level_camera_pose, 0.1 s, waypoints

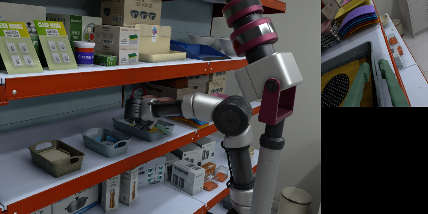R 45 425 1226, 42 49 76, 75 28 -60, 18. Camera 1691, 2 26 97, 100 -8 0
R511606556542549576575528440018

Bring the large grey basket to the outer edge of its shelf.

R511604556542549576575528440018
